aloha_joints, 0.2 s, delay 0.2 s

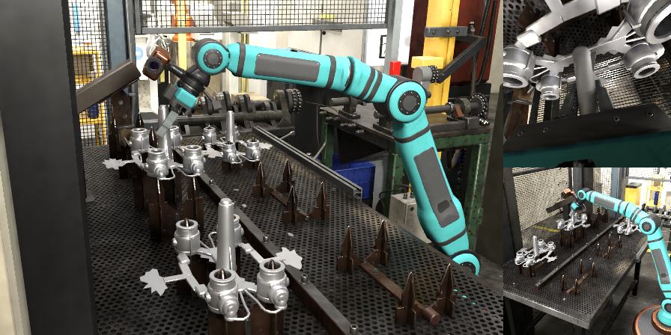R joints -38 19 62 -1 63 1, 779 553 1129, 46 35 -82, -60 80 0, 30. Camera 33 1710 1480, 37 -87 -31, -92 -40 1
[-0.658, 0.333, 1.079, -0.009, 1.107, 0.012, 0.27]

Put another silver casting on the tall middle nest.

[-0.658, 0.316, 1.214, -0.009, 0.990, 0.013, 0.00]
